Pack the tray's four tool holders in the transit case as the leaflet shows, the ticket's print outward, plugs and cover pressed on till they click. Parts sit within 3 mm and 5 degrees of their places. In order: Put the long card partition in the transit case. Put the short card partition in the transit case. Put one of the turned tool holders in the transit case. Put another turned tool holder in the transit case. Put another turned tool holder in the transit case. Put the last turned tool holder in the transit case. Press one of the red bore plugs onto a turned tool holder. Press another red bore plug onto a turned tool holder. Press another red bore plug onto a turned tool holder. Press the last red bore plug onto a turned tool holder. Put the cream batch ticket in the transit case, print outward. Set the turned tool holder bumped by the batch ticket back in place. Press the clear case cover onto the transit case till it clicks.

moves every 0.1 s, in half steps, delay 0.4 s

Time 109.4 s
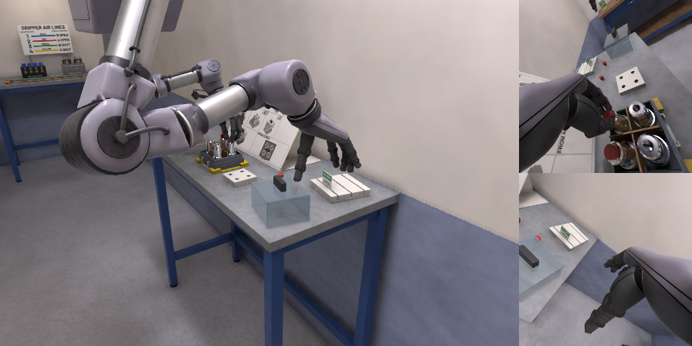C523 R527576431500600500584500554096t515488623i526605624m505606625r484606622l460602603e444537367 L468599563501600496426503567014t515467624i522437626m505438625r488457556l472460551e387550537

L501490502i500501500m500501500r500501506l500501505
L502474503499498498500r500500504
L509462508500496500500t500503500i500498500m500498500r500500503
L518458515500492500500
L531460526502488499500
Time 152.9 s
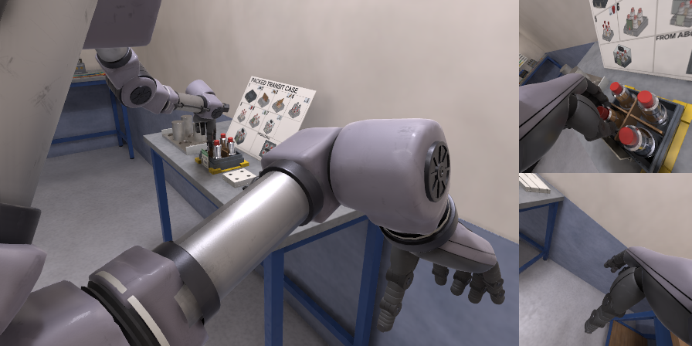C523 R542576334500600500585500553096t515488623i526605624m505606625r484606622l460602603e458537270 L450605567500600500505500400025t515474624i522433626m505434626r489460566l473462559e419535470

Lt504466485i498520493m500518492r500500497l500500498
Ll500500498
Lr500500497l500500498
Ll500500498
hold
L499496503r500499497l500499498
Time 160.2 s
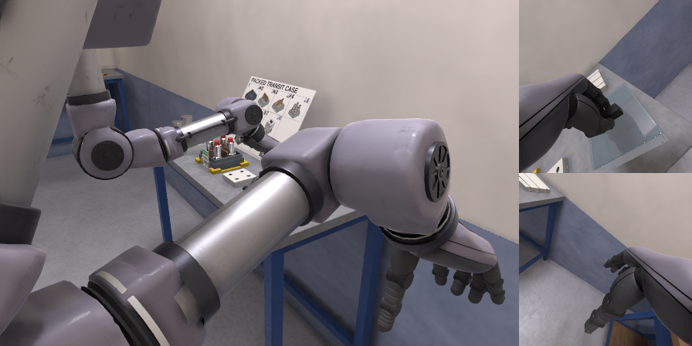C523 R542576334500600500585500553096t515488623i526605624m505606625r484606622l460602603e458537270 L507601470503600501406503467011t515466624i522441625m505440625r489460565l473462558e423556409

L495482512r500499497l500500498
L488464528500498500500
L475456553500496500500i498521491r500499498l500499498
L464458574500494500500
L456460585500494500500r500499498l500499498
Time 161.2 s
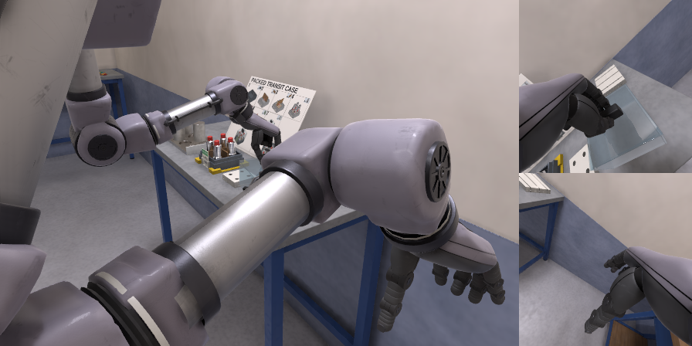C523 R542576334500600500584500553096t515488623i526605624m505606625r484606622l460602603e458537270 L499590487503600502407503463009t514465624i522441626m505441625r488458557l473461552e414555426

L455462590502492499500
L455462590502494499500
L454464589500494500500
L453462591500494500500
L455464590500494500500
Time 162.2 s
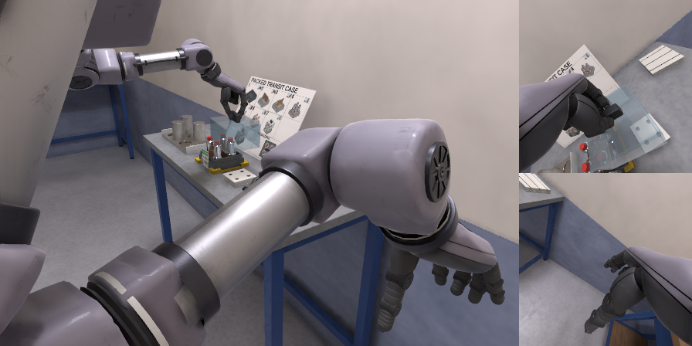C523 R542576334500600500585500553096t515488623i526605624m505606625r484606622l460602603e458537270 L474571536503600501412503452009t514465624i522441626m505441625r488457555l472460551e387525472

L465530568
L476544546503496501500
L488552523
L496552509
L499534503501500502500t507464482i498522490m500516492l500499500
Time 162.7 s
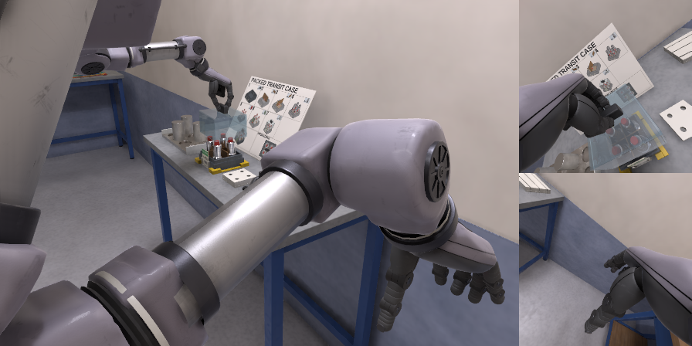C523 R542576334500600500585500553096t515488623i526605624m505606625r484606622l460602603e458537270 L463570558504600501415504447009t514465624i521441626m505441625r488457555l472460551e392518480

hold
hold
hold
hold
L501502502498502497500
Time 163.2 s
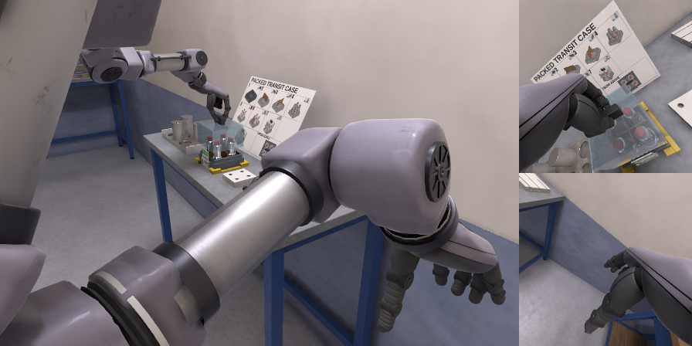C523 R542576334500600500585500553096t515488623i526605624m505606625r484606622l460602603e458537270 L460582564503600502416504446009t515465624i521441626m505441625r488457555l472460551e401522480

L500504504497502495500
L500506504
L500508500499500498500
L501508497
L500510500
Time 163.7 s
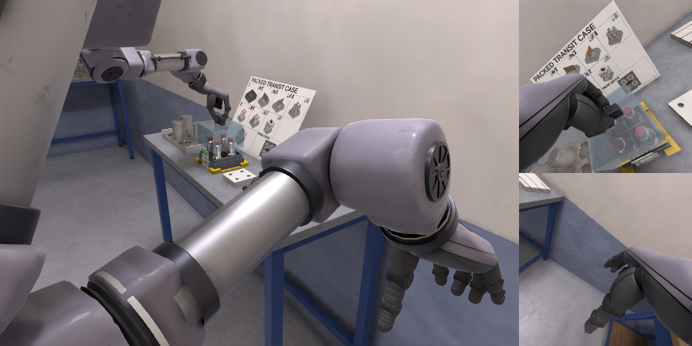C523 R542576334500600500585500553096t515488623i526605624m505606625r484606622l460602603e458537270 L460582565504600502416504446009t515465624i522441626m505441625r488457555l472459551e401522480

L500510500
L500508500
L498508501
L499508503
L500508500
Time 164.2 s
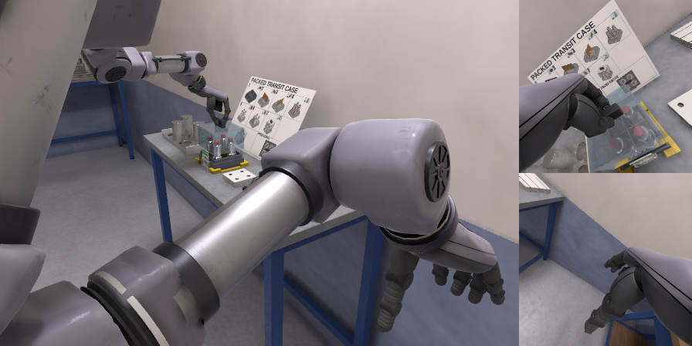C523 R542576334500600500585500553096t515488623i526605624m505606625r484606622l460602603e458537270 L460585565506600501416505447009t515465624i522441626m505441625r488457555l472459551e403522481

L496508498
L495510496
L497510499
L501510502
L501510502
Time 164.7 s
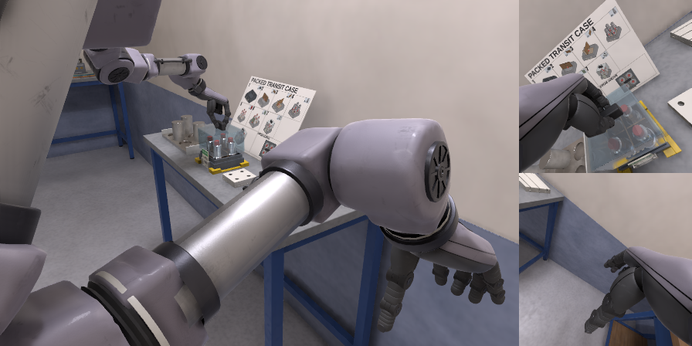C523 R542576334500600500585500553096t515488623i526605624m505606625r484606622l460602603e458537270 L460588565506600501416505447009t515465624i522441626m505441625r488457555l472459551e405523480

L500510500
L500512500
L500508500
hold
hold
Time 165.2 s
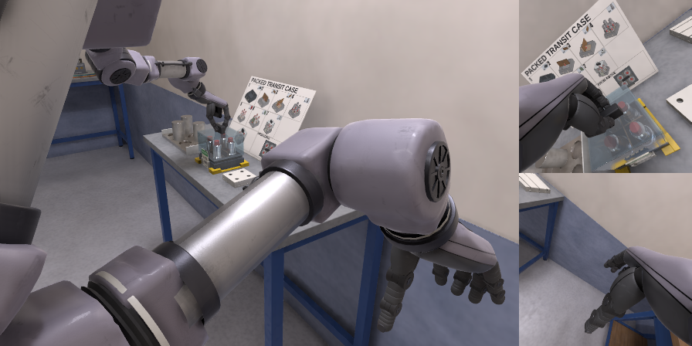C523 R542576334500600500585500553096t515488623i526605624m505606625r484606622l460602603e458537270 L459590565506600501416505447009t515465624i522441626m505441625r488457555l472459551e406524480

L500504500
L499508498
L498512497
L496518493498500501500
L497524490
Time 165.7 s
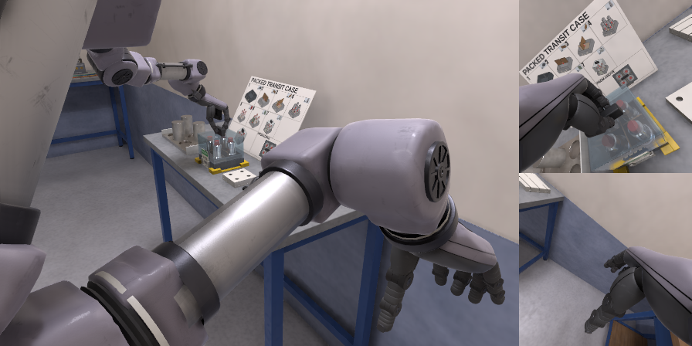C523 R542576334500600500585500553096t515488623i526605624m505606625r484606622l460602603e458537270 L459592564506600501416505447009t515465624i522441626m505441625r488457555l472459551e407524480

L496528489
Lt506465483i498523490m500515493
Lt505464481i498520491m500516491
L497520490
L499512494
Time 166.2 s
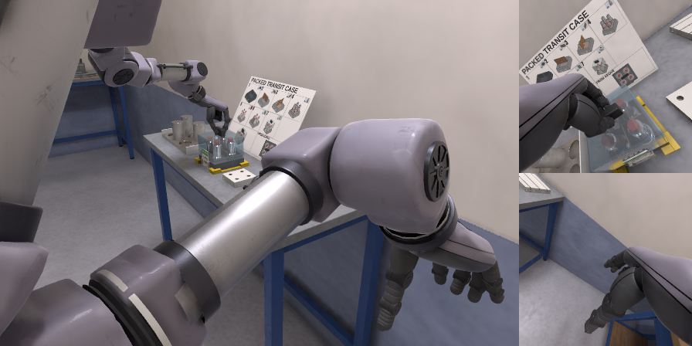C523 R542576334500600500585500553096t515488623i526605624m505606625r484606622l460602603e458537270 L459593565506600501416506447009t515465624i521441626m505441625r488457555l472459551e407525480

L498504497
L499500498
L500500500
hold
hold
Lt502481493i499511496m500509496
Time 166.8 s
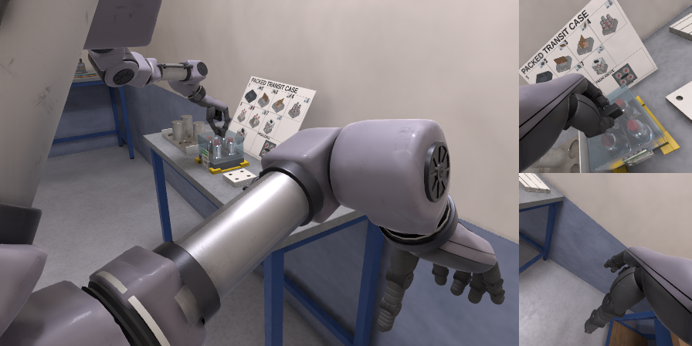C523 R542576334500600500585500553096t515488623i526605624m505606625r484606622l460602603e458537270 L459593564506600500416505447009t515465624i522441626m505441624r488457555l472459551e407525480

Lt500501500i500501500m500501500
Li500499500m500499500
hold
Lt500500499i500499500m500499500
Li500499500
Lt500504500i500495500m500495500r500500501
Lt500506500i501494499m500493499r500502505l500502504
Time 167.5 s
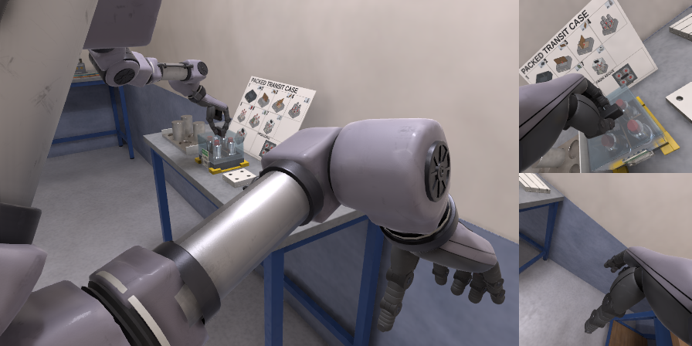C523 R542576334500600500585500553096t515488623i526605624m505606625r484606622l460602603e458537270 L459593565506600500416505447013t515468624i522440626m505439625r488457555l472459551e408524480

Lt500505501i500496499m500494500r500501505l500501504
Lt500502501m500499501r500501505l500501504
L500486500m500502501r500501505l500501505
L500460500i500501500r500501505
L498442501t500504500i500496501m500496500r500501504l500501504
L500442500t500508500i501492501m500492500l500501502
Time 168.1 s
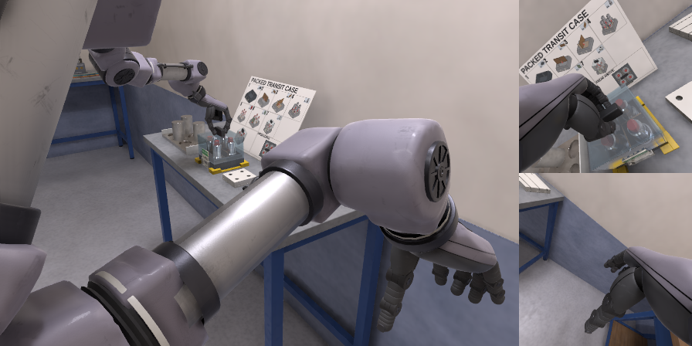C523 R542576334500600500585500553096t515488623i526605624m505606625r484606622l460602603e458537270 L459593564506600500416505447025t515473624i522433625m505432625r488458560l472461554e408524480

L502454499t500510500i501490500m500490500
L502466499
L500474500m500496500
L500476500
L500478500
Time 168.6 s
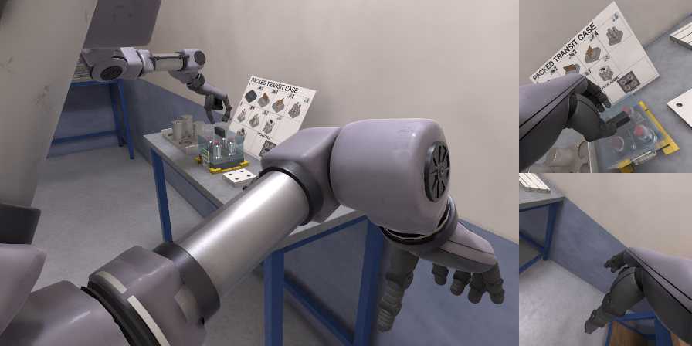C523 R542576334500600500585500553096t515488623i526605624m505606625r484606622l460602603e458537270 L459582564505600500416505447034t515478625i523428626m505428626r489460566l473462559e401522481

L500478500
L498478501
L500476500
L500482500
L500492500
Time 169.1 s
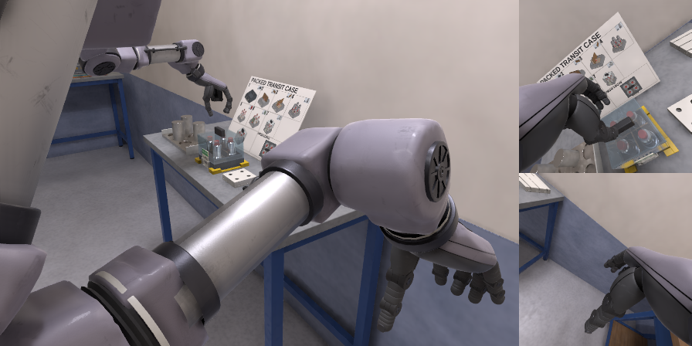C523 R542576334500600500585500553096t515488623i526605624m505606625r484606622l460602603e458537270 L459575564505600500416505447045t515483625i523423625m505423626r489460566l473463560e397519482

hold
hold
hold
hold
hold
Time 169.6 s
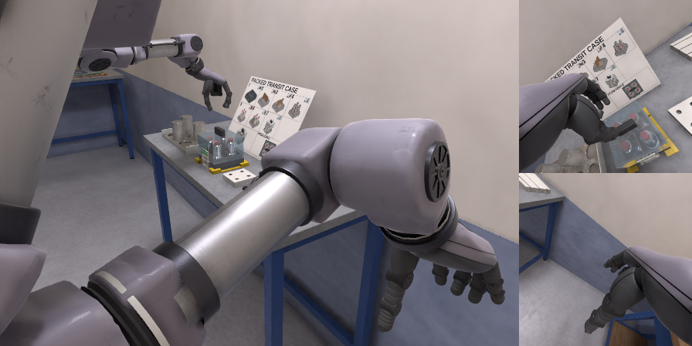C523 R542576334500600500585500553096t515488623i526605624m505606625r484606622l460602603e458537270 L459571564505600500416505447045t515483625i523423625m505423626r489460566l473463560e395516483

hold
hold
hold
hold
hold
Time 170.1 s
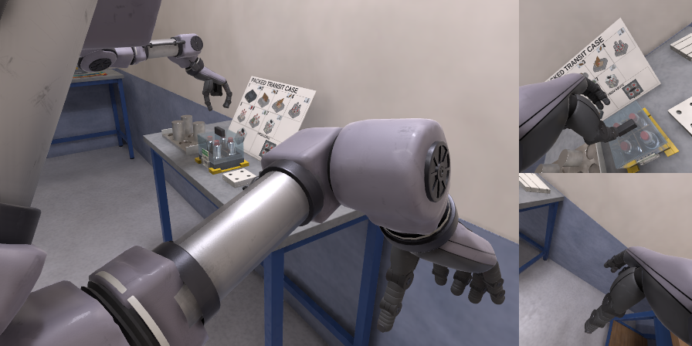C523 R542576334500600500585500553096t515488623i526605624m505606625r484606622l460602603e458537270 L459571564506600500416505447045t515483625i523423625m505423626r489460566l473463560e395516483

hold
hold
hold
hold
hold
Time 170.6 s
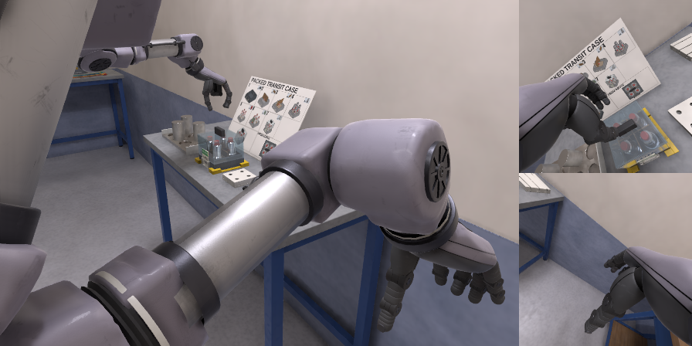C523 R542576334500600500585500553096t515488623i526605624m505606625r484606622l460602603e458537270 L459571564506600500416505447045t515483625i523423625m505423626r489460566l473463560e395516483

done
